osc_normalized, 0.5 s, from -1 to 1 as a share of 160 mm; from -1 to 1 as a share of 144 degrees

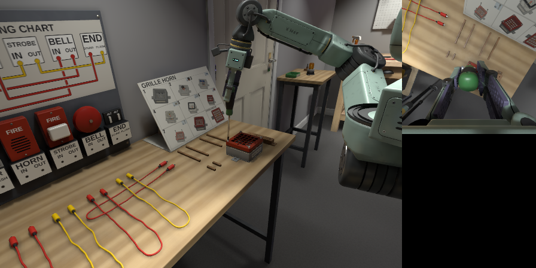R 666 -23 237, 19 15 -97, 60 -80 0, 32. Base. Camera 130 483 449, 73 -52 -44, -60 -80 -6

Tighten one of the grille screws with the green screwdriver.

[0.009, 0.001, -0.001, -0.046, 0.059, 0.000, 0.64, 0.000, 0.000, 0.000]
